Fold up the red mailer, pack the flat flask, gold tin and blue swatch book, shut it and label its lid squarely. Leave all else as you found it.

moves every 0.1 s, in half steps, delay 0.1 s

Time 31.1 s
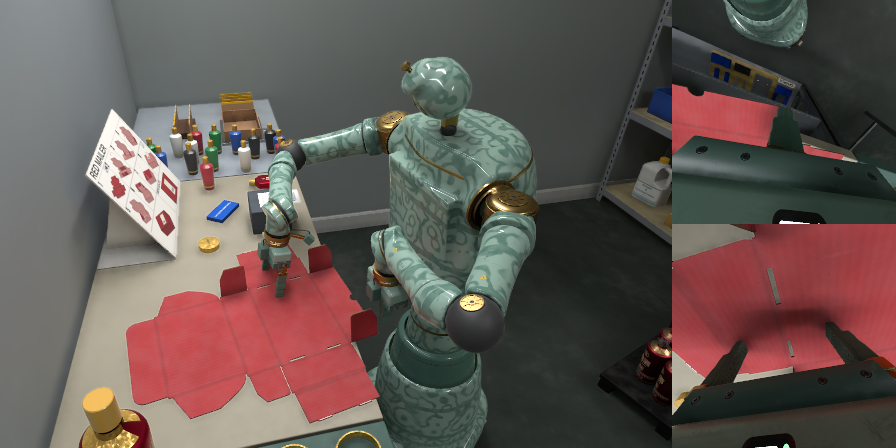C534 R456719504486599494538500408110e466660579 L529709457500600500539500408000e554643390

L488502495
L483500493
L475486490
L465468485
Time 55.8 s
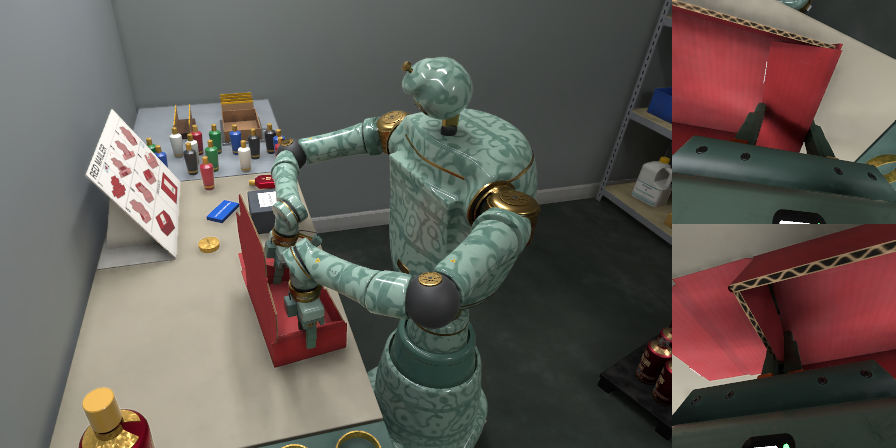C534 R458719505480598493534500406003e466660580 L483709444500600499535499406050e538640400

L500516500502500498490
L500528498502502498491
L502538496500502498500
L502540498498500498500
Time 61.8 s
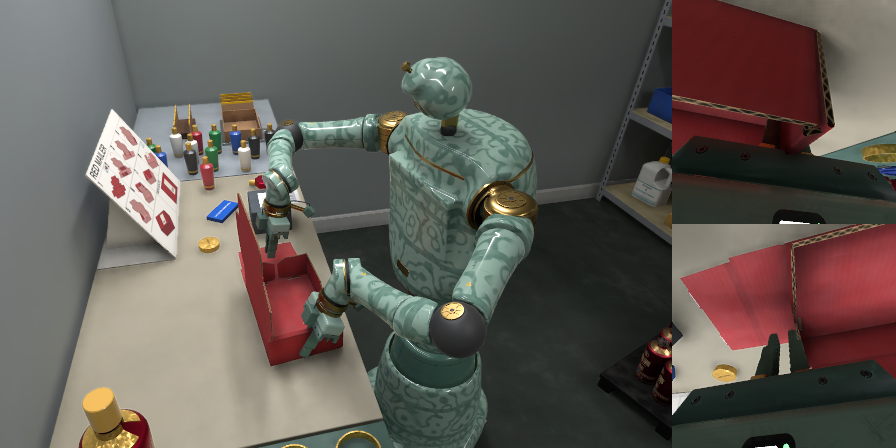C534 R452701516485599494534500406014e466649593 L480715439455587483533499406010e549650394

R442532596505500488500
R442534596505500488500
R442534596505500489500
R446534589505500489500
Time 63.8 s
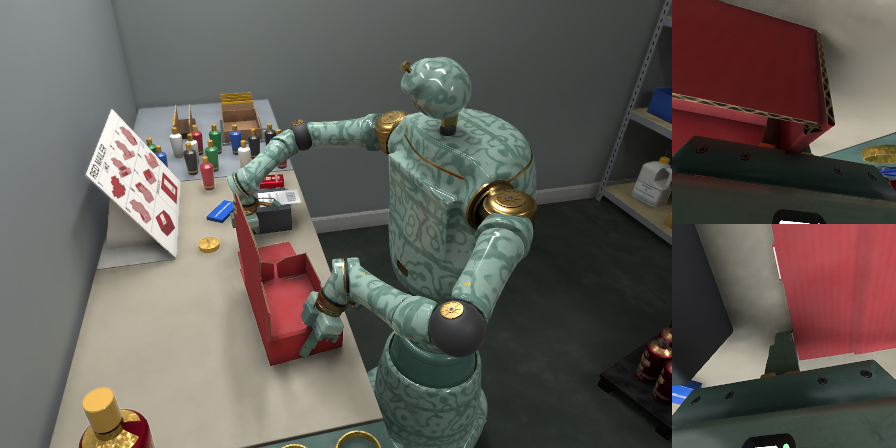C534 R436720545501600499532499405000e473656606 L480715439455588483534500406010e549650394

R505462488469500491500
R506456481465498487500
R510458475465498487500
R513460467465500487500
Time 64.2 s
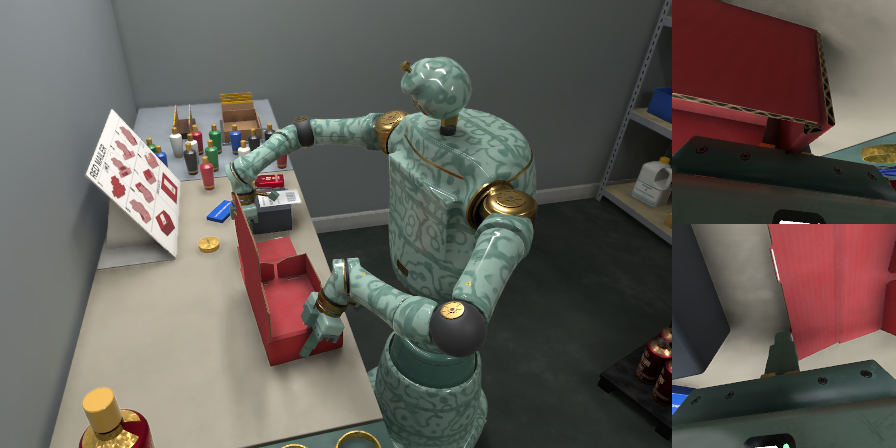C534 R436712543508597478531477408000e476654612 L480715438455588483534499406010e549650393

R516462456465500487500
R519468444471500489500
R522478436479500492500
R522494436492498497500
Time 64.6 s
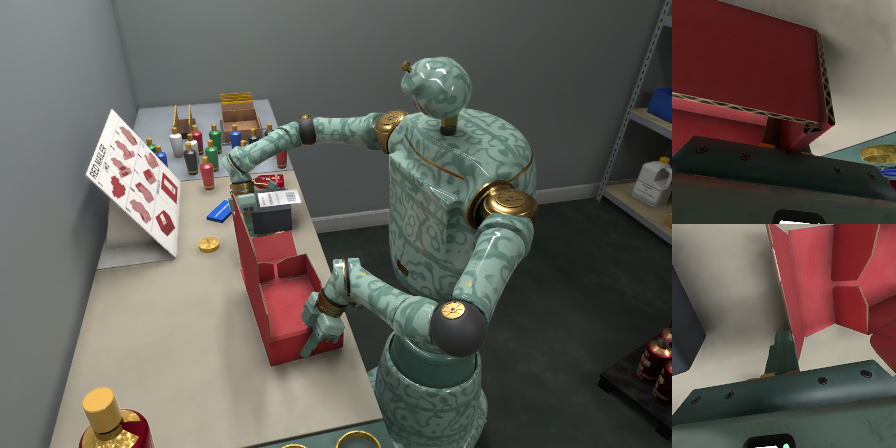C534 R439705534514589457528455415000e476655612 L480715438455588483534499406010e549650394

R519510442502498502500
R511536465514500505500
R501558492525500508500
R495568509529500509500
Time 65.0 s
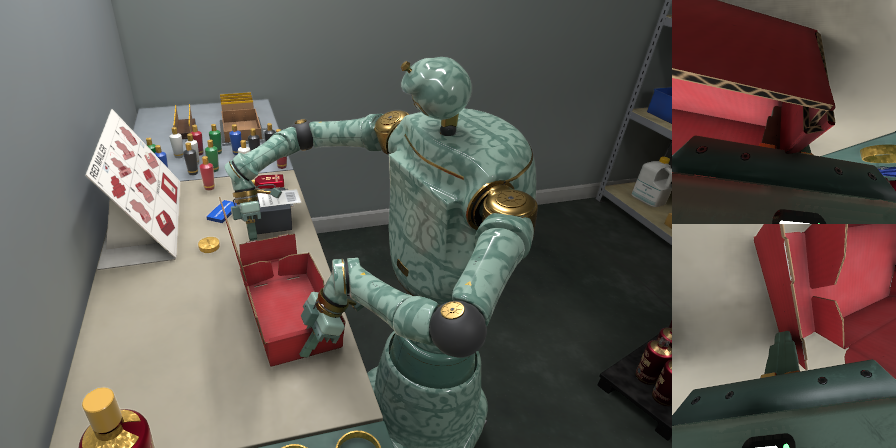C534 R442709525513591461529459414000e473657606 L480715438455588483534499406010e549650394

R495568511529500509500
R498548504521500506500
R500518498506500503500
R502490496492500499500
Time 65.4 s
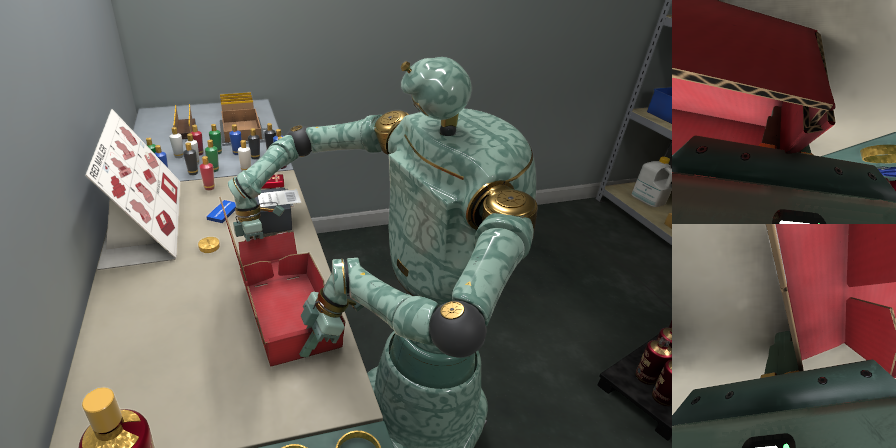C534 R442720527509597477531475408000e472659602 L480715438455588483534499406010e549650394

R501476494483500493500
R503462490475500492500
R509454483471500491500
R524450480469500489500
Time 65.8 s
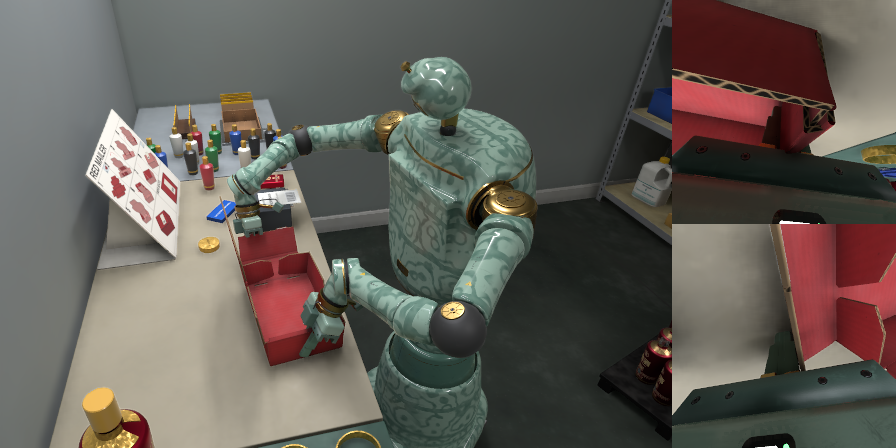C534 R442714525512592464530462413000e474659606 L480715438455588484534500406010e550650393

R538446474467500487500
R548444472467500487500
R546448472471498489500
R528466481481498494500
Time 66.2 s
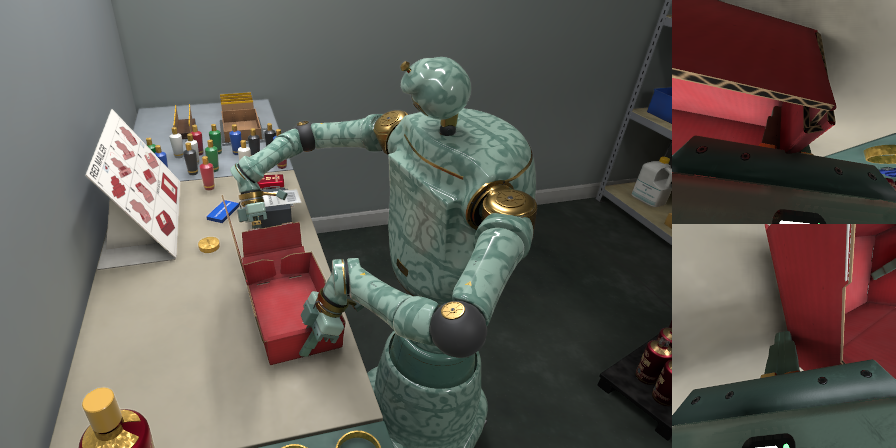C534 R450703521519581444526441423000e477659612 L480715439455588485532500405010e550650393

R511486493492500497500
hold
hold
hold
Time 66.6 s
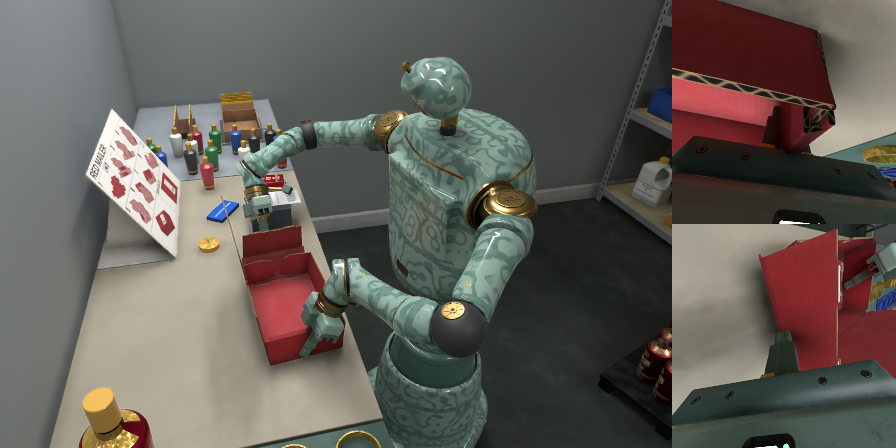C534 R452700519520577439524436427000e478659613 L480715439455588484533500406010e549650393

R500502498
R500498502502498502500 L498516496499498506508
R496480520507490509500
R491458539514482519500
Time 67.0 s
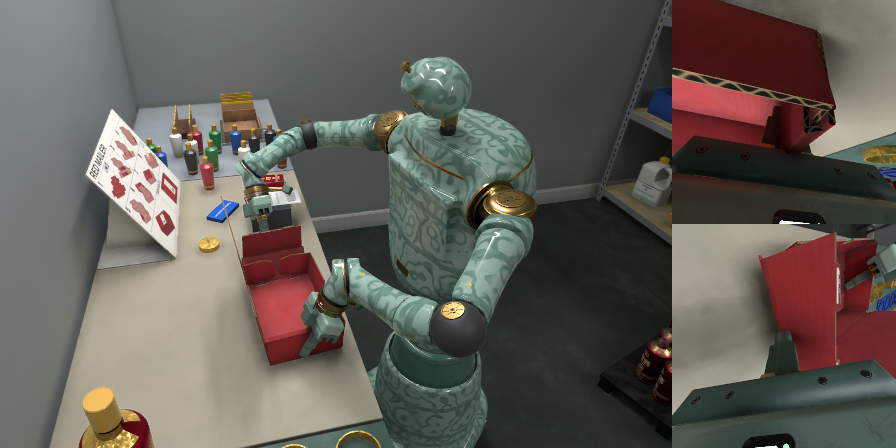C534 R452698521520578441528438427000e478657614 L480715439455588485533500406010e550650393

R490450543518478522500
R493454535518476522500 L500516496497498506500
R497464516516472523500
R500474500516470521500
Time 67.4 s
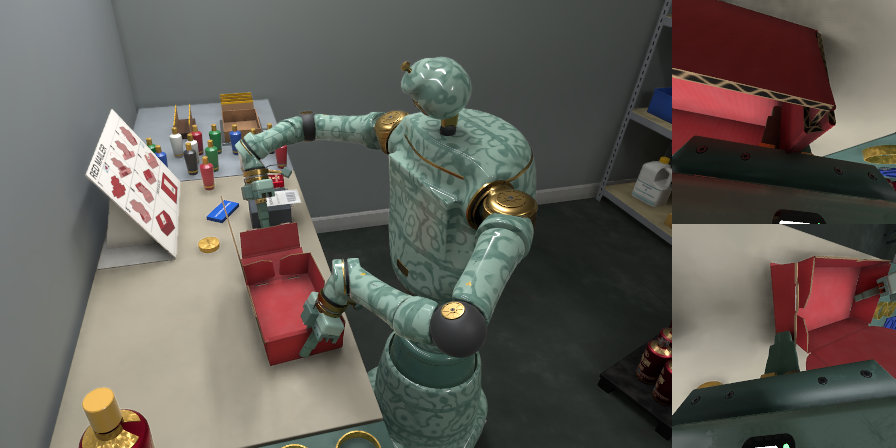C534 R451689528516587454550453427000e477651614 L480715439455588484533500406010e549650393

R505480488516470519500
R507484483514470519500
R508486481514470519500
R508486481514468517500
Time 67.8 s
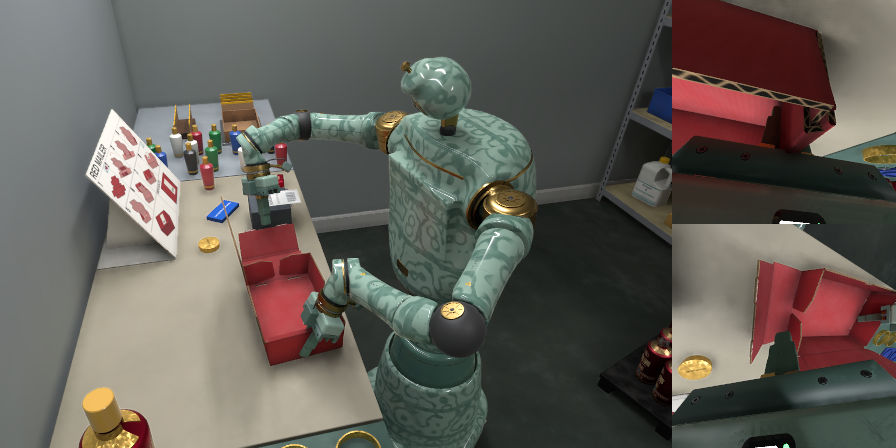C534 R452685525512593466570468436000e472648608 L480715439455588484533500406010e549650394

R508488477514468517500
R508494475513468515500
R507500471513468513500
R509504469513466511500
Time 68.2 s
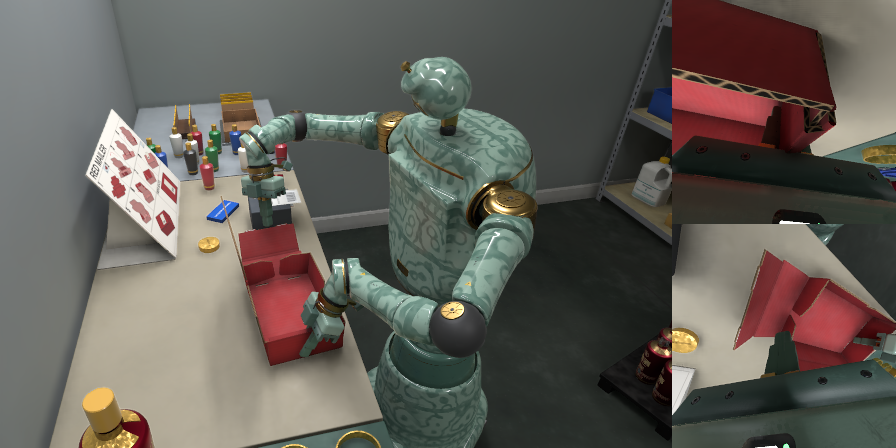C534 R454684520509597477586481453000e468646599 L480715439455588484533500406010e549650394

R509506469513466511500
R511508467513466511500
R509510467513468511500
R509510469513466511500
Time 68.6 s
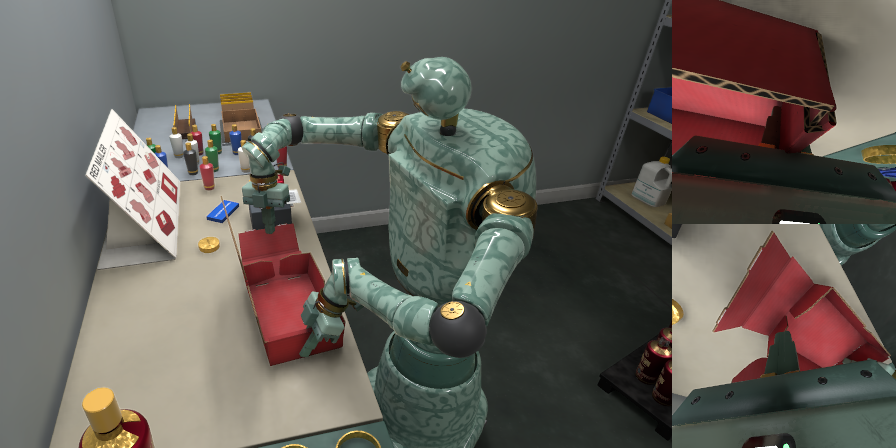C534 R456686513505599488596492474000e465645589 L480715439455588484533500406011e549650394

R508516473511466509500
R506522477511464507500
R505532484509464505500e499528468
R503536486507464505500
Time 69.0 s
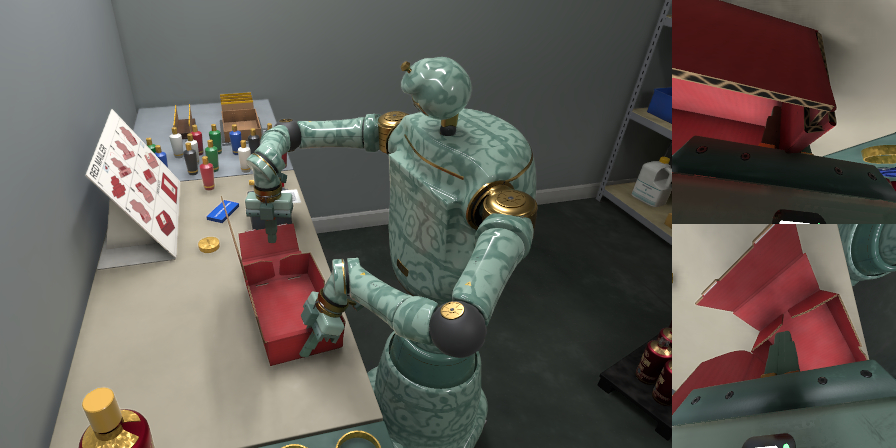C534 R458690509502600497600498499000e464647580 L480715439455588484533500406011e549650394

R501538490504466504500 L498514496
R501534492504468504500
R501522494502478502500
R502512496502490500500
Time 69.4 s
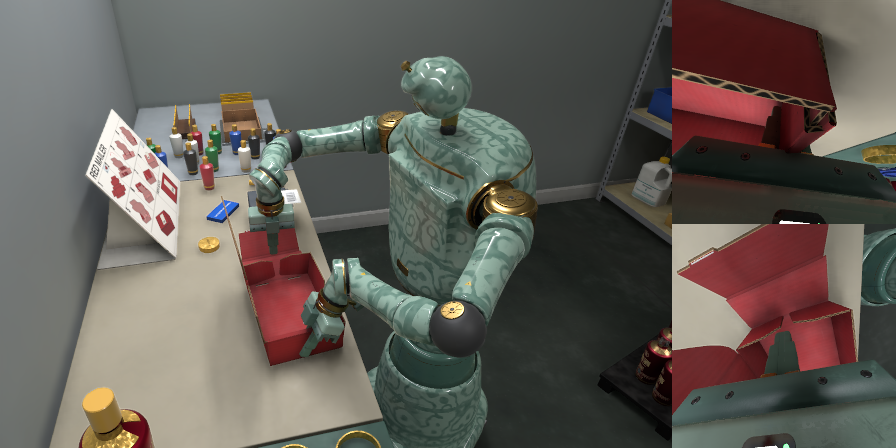C534 R458697507500600500598500521000e465653577 L480715439455588484533500406011e549650394

hold
R500502500500500500500
hold
hold
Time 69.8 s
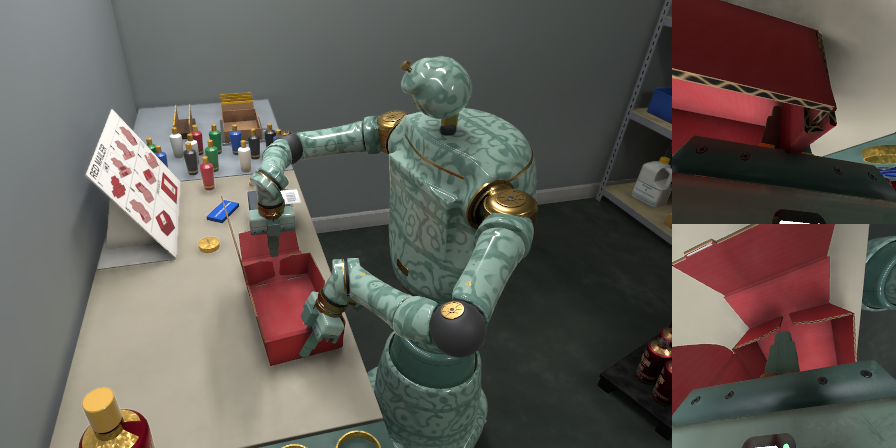C534 R458697507500600500598500522000e465653577 L480715439455588484533500406011e549650394

hold
R504514504500500502532
R509528505
R507534505500498500500
R502530502
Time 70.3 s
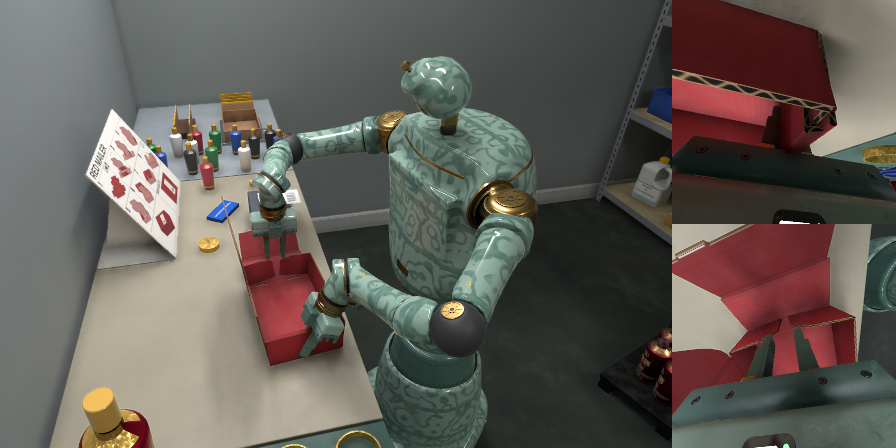C534 R459701508499600500598501522032e465656578 L480715439455588484533500406011e549650394

R500520500
hold
hold
R500520498500500498485
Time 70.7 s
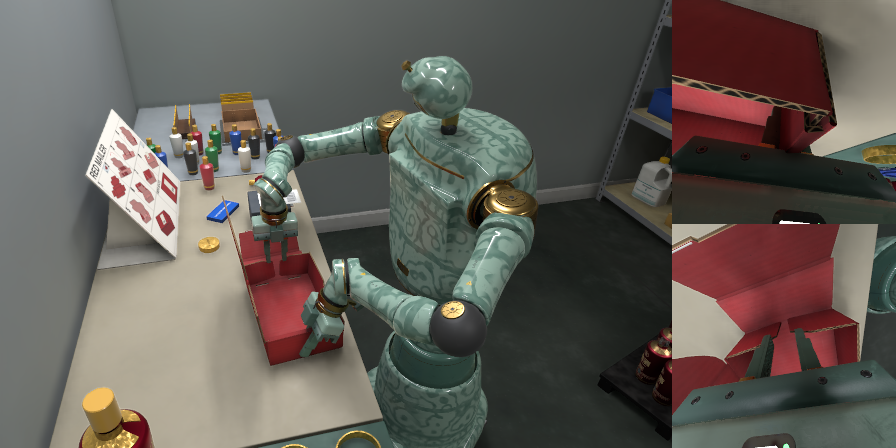C534 R459703508499600500597501523031e466657578 L480716439455588484533500406011e549650394

R498526498
hold
R496516500502500500500
hold
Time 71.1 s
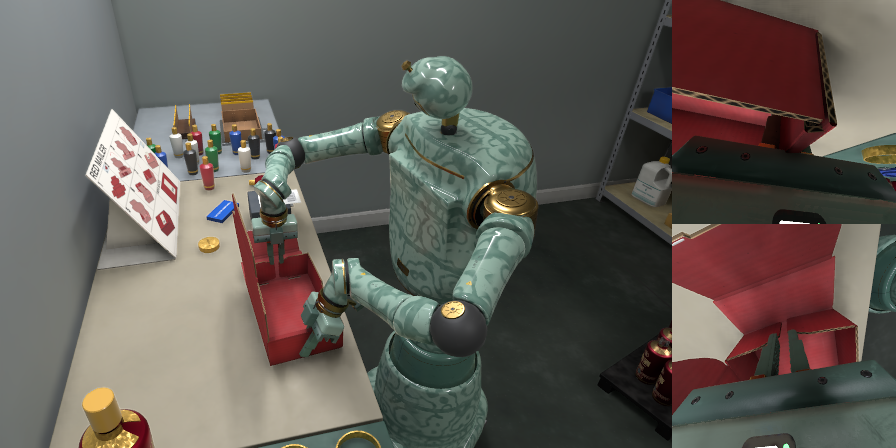C534 R459704508499600499597501523014e466658578 L480716439455588484533500406011e549650394

hold
hold
hold
R500516500 L498520496499498506510
R500518500 L498526496499498506508
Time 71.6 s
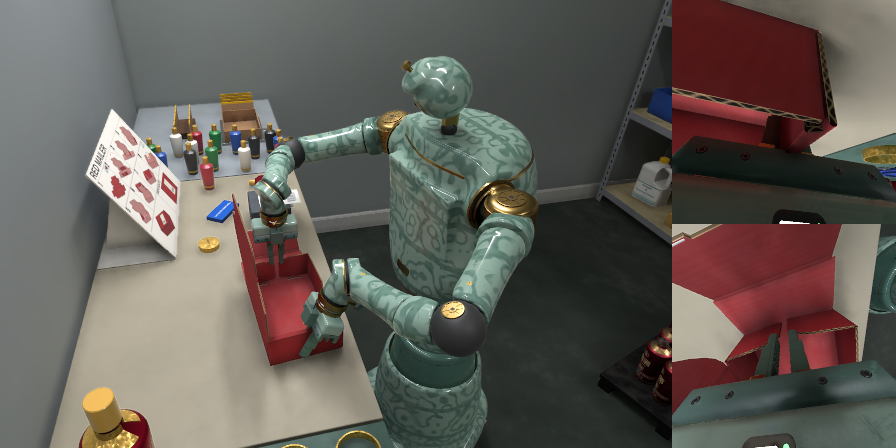C534 R459704508499600500597501523014e466658578 L480716439455588484534500406020e549650394

hold
hold
hold
R500510500
R500504500
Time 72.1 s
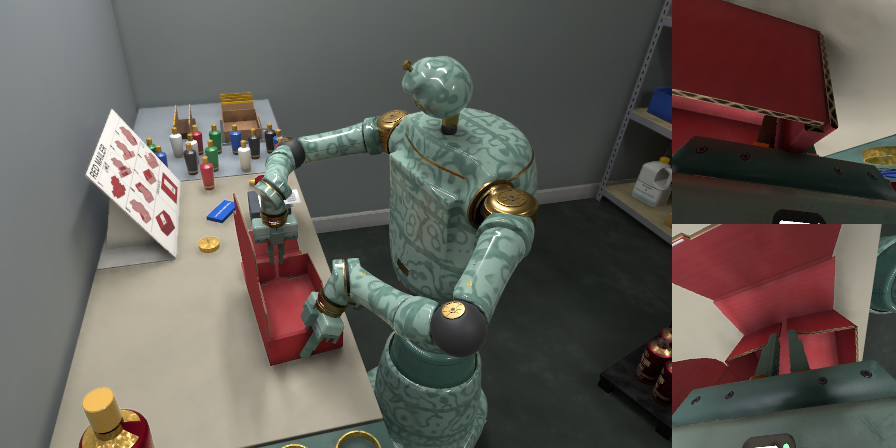C534 R459705508499600500597501523014e466658578 L480716439455588484534501406019e549650394

R498500500
R498496498500500500497
R498496498
hold
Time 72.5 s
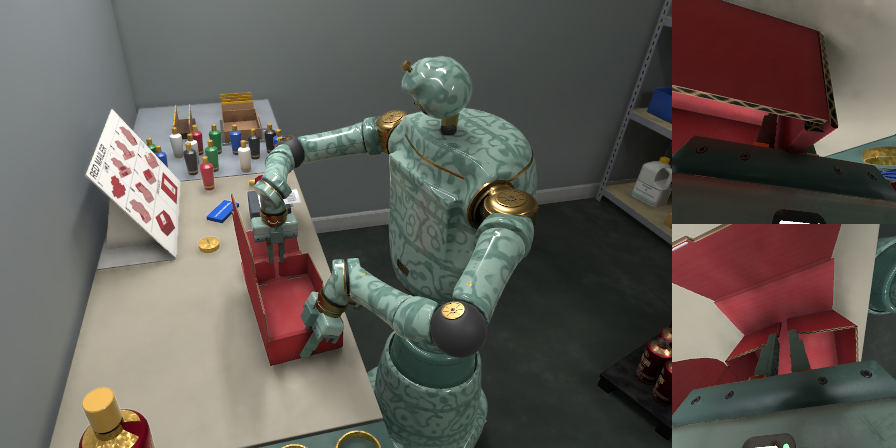C534 R459704508499600500597501523012e466657578 L480716439455588484534501406019e549650394

hold
hold
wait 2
R496472504500516498497 L499526494497500506497
R495444512500530498500
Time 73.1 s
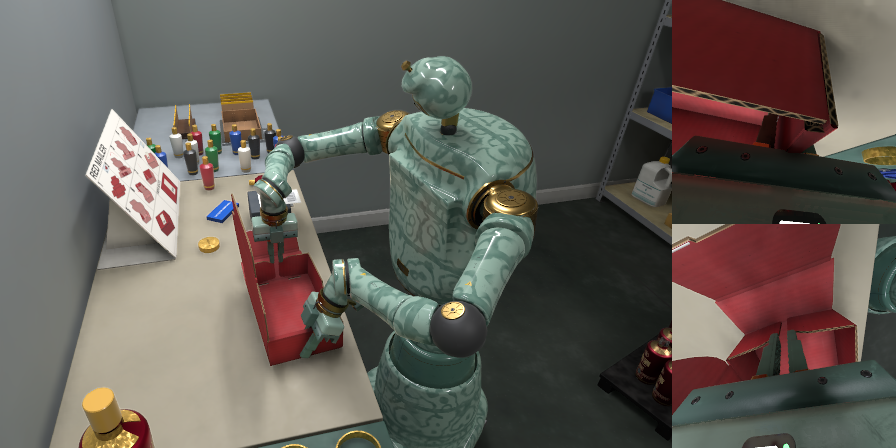C534 R459703508499600500598501522012e465656579 L480716439455588484534501406019e550650394

R494434519500538498497e492448519 L499526494496498504497
R492444525498538496500e496460526
R489460531493536495500 L497526494497500506497
R486476539489536493500
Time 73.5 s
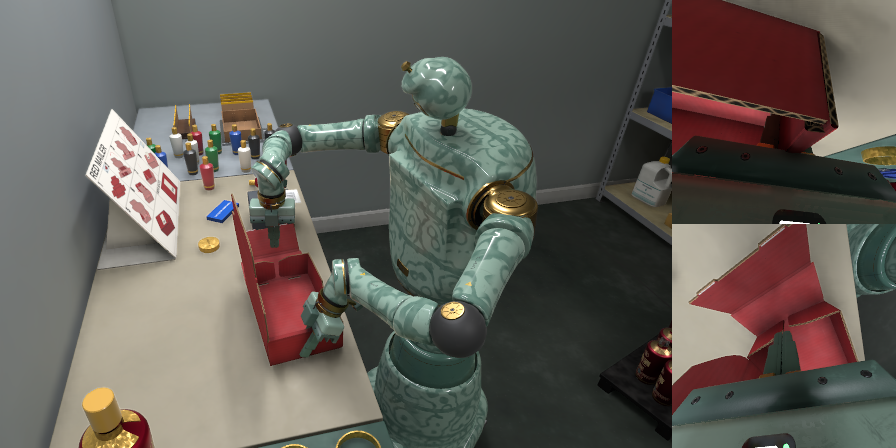C534 R458691513501600498600499495000e464647585 L480716439455588484534500406011e549650394

R484488546485536489500
R482492546485534489500
R482492548485532489500
R484492546485532489500
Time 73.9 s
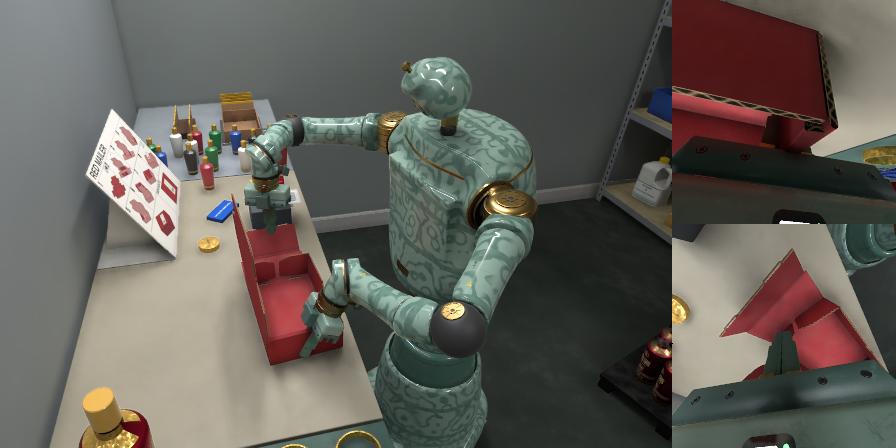C534 R455687522505599487595491471000e468647599 L480716439455588484534500406011e549650394

R482496546485532487500
R482498544485532487500
R484504542483532486500
R486510539482530484500
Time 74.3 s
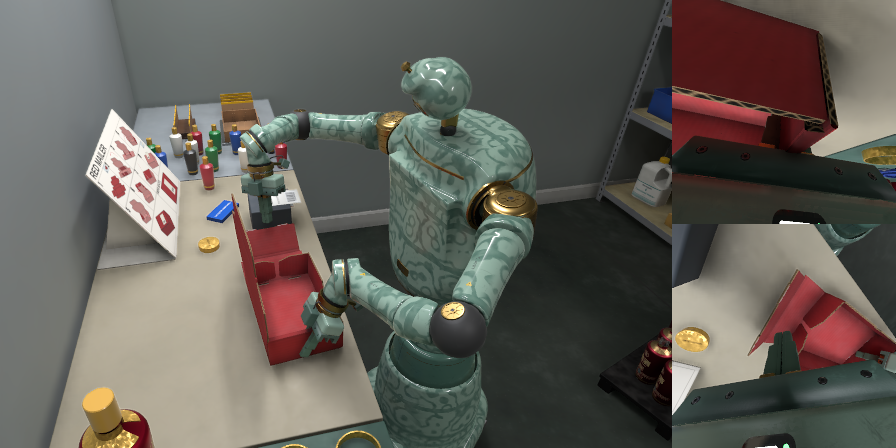C534 R451686532509596474585479451000e474648612 L480716439455588484534500406011e549650394

R486512539484530481500
R485514537484528481500
R487518531484530481500
R490522523484528481500
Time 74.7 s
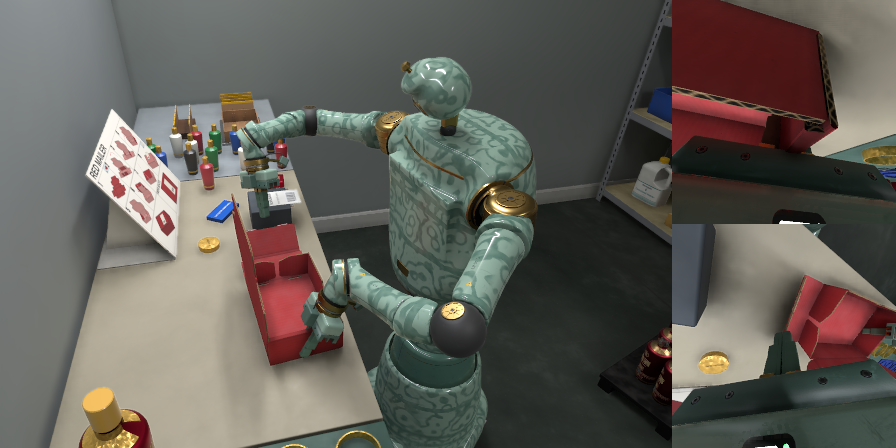C534 R449689541514590459567461437000e481649621 L480716439455588484533500406011e549650394

R495526511486528479500
R498532498486528477500
R503540486488528475500
R504544480488528477500
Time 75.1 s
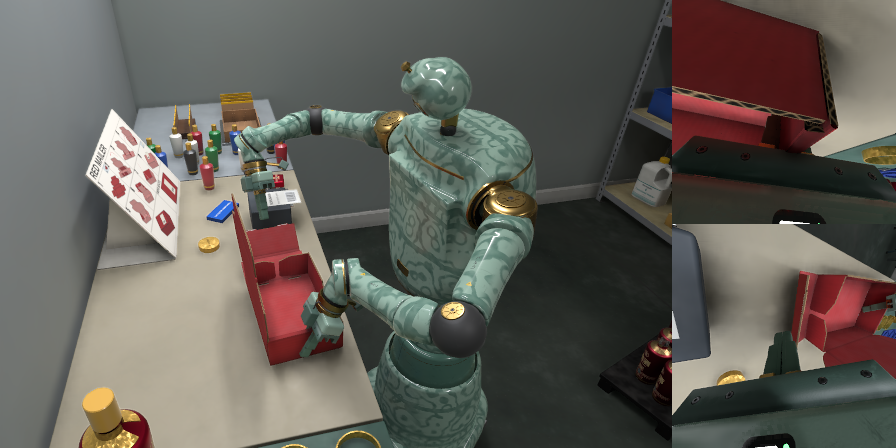C534 R448695542518584448549447431000e485652624 L480716439455588484533500406011e549650394

R509554467490526479500
R512558457494522480500
R515544448497516486500
R515518446497510492500
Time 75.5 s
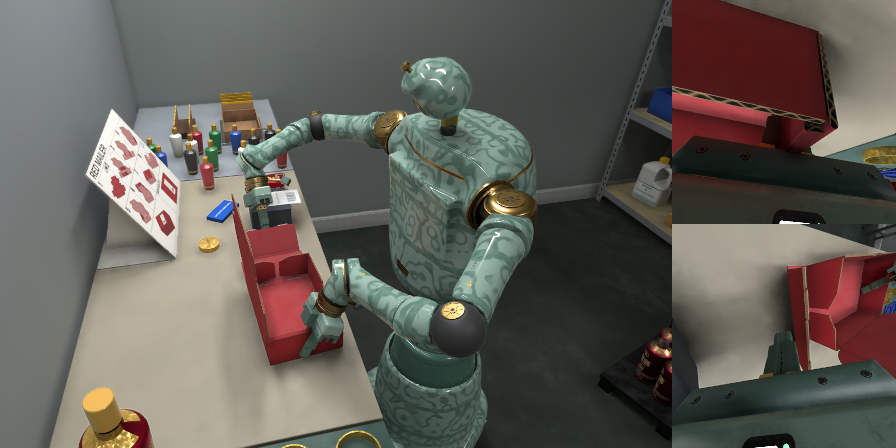C534 R450706535520578441527437427000e484657622 L480716439455588484533500406011e549650394

R515490448
R514470451
R515464448
R516468450
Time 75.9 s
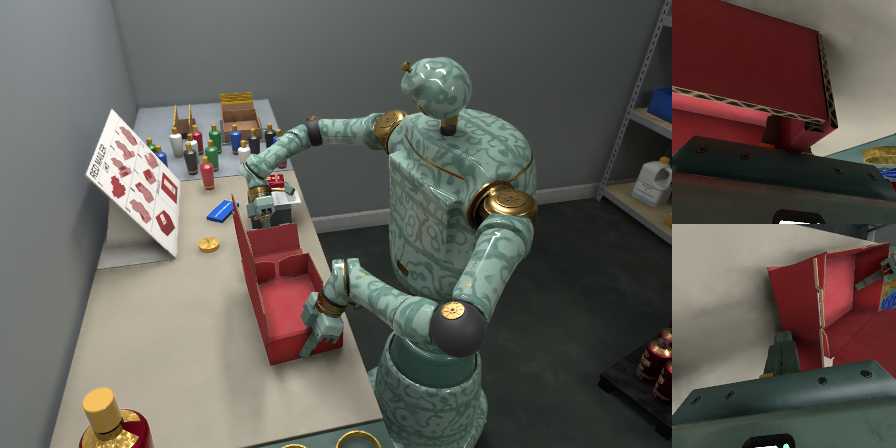C534 R454703525520577439524436427000e481658617 L480716439455588484533500406011e549650394

R509480467
hold
L497524494497498506500
hold
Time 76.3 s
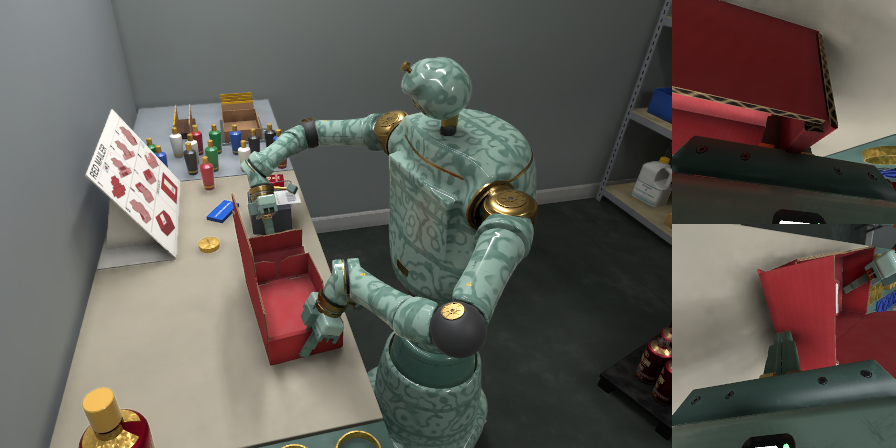C534 R455699520520577439524436427000e479658615 L480716439455588484533500406011e549650394

hold
R504504482500500500540
R509506465500502500540
R512506457502502500536
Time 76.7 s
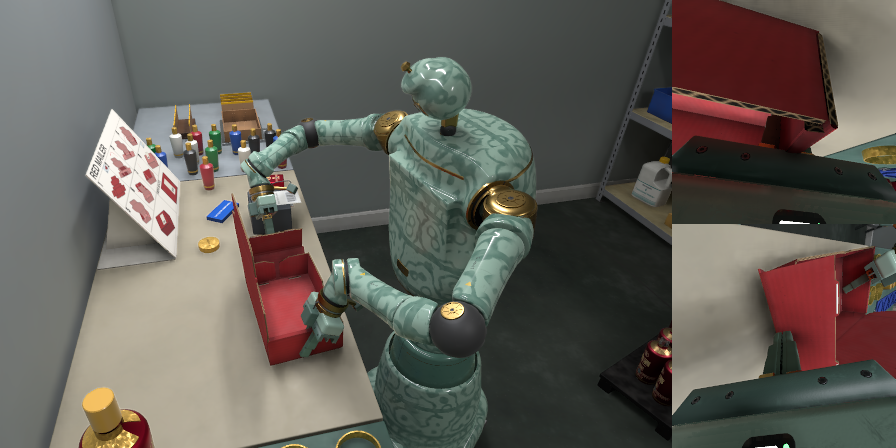C534 R456700518520577439524436427030e478659613 L480716439455588484533500406011e549650394

R510504459
R510502459506500501500
R511500461512500505500
R509504463521498506500
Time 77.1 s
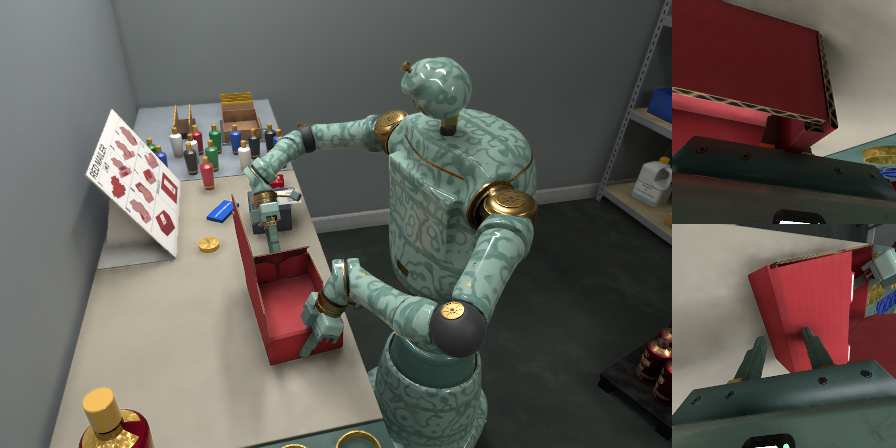C534 R459700510519579441524438425050e474659606 L480716439455588484533500406011e549650394

R507512467527500508500
R506518475533500511500
R505520484535500511500
R501520488535500511500
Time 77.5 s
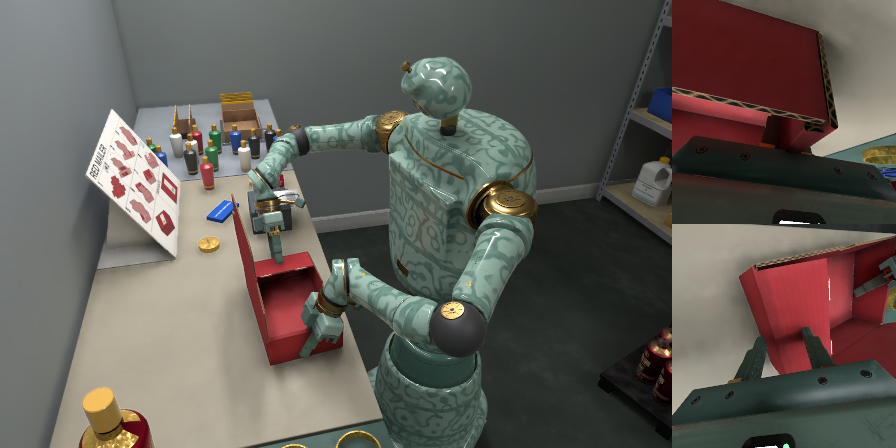C534 R460702504514590458528456415050e468656595 L480716439455588484534500406011e549650394

R499520490535500511500
R499518494535500513500
R498520496537502513500
R498524498535502511500
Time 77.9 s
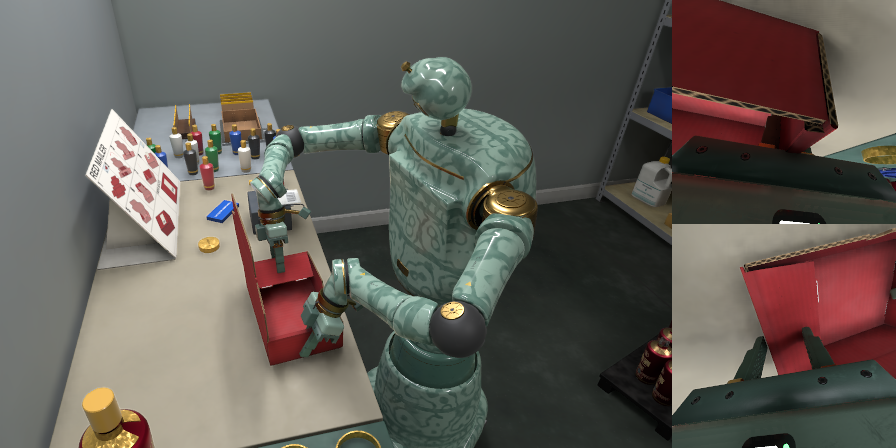C534 R461706503506598481530481407050e464650582 L480716439455588484534500406011e549650394

R498526498533500511500
R498518498521500508500
R498510498
R498504500502500500500
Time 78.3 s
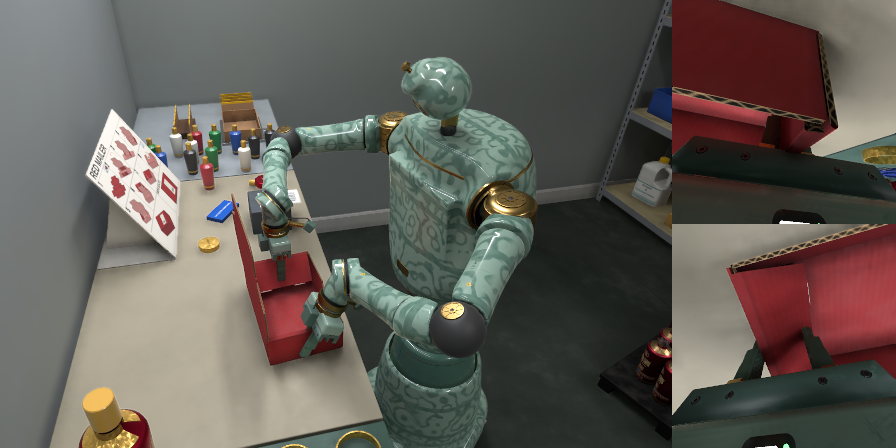C534 R461709502500600500530500405050e463648573 L480716439455588484534500406011e549650394

hold
hold
R496514504500500500489
R495526509
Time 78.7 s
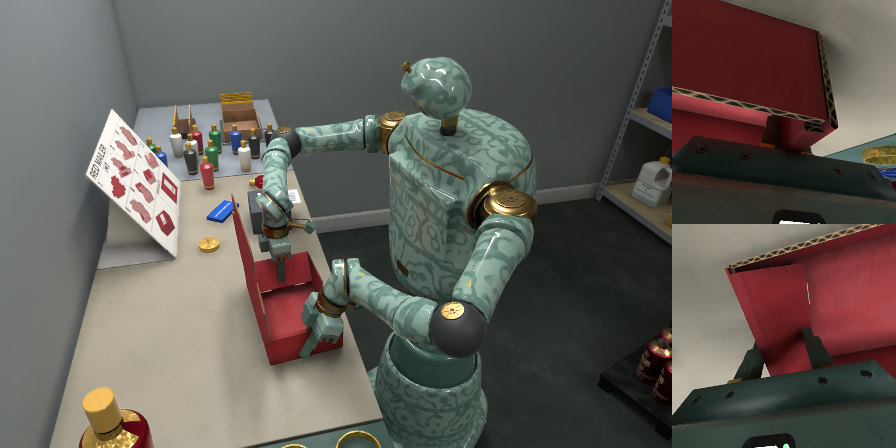C534 R460710503499600501530501405042e464648573 L480716439455588484534500406011e549650394

R499536506502500500496
R496534504504500502500
R496530504506500501500
R496528502508500501500
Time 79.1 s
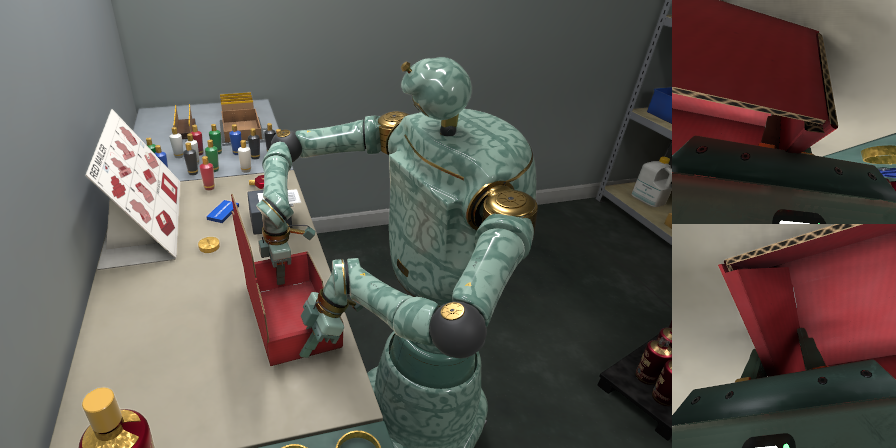C534 R460716504499600503530503405038e464651573 L480716439455588484534500406011e549650394

R498518500
hold
hold
R496504504500500500490
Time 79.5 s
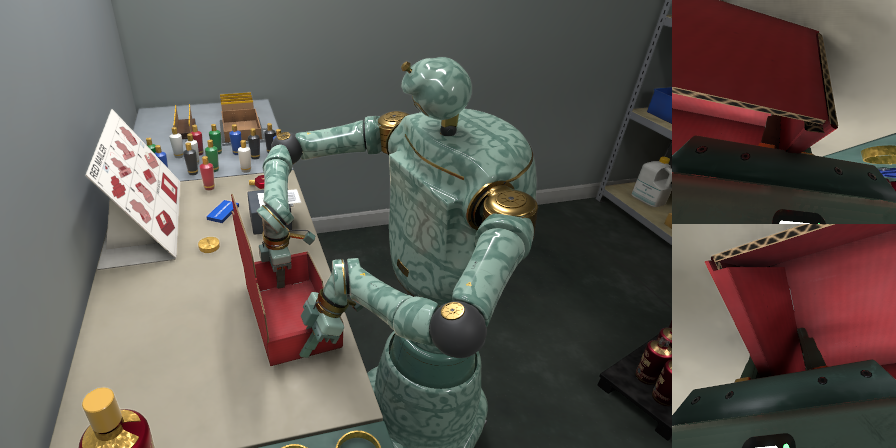C534 R460718504499600505531505405038e464652572 L480716439455588484534500406011e549650394

R497502508496500498490
R497502510490500497490
R497500508488500495490
R495500509496500498490
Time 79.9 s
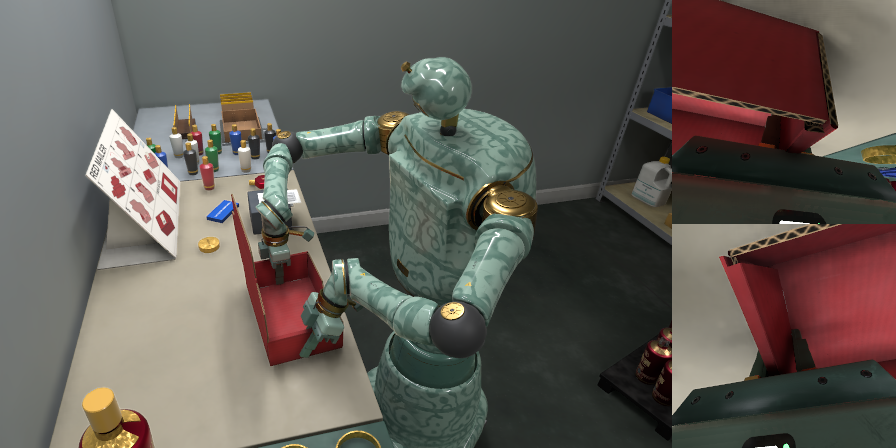C534 R460718506501600498531497405020e465653578 L480716439455588484533500406011e549650394

R495500509506500501480
hold
hold
hold
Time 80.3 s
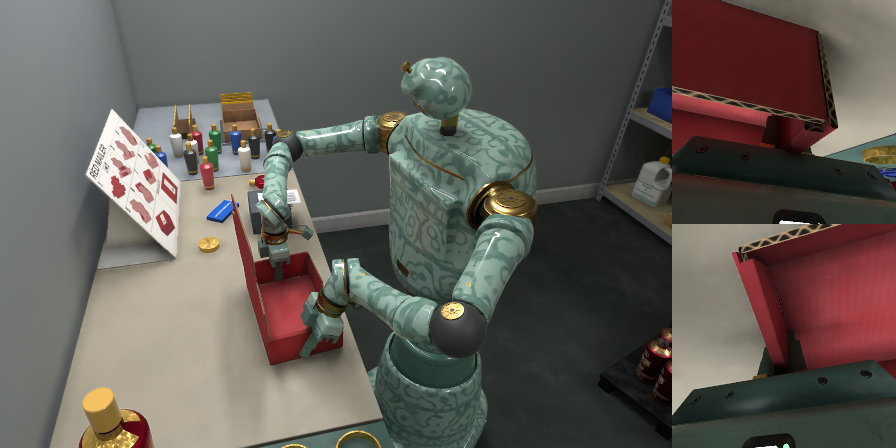C534 R459718507500600500531500405010e464653577 L480716439455588484533500406011e549650394

R496500498497500514497
R492500497492500527500
R489498495487500537500
R489498495488500539508
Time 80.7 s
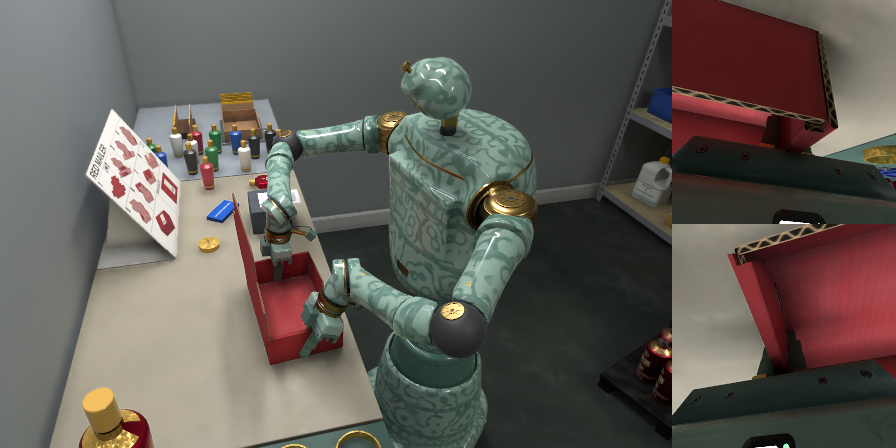C534 R458718507487599496530500405011e465653579 L480716439455588484533500405011e549650394

R491496495488498541500
R493494495488498539500
R495494492487498537500
R495496492487498535500
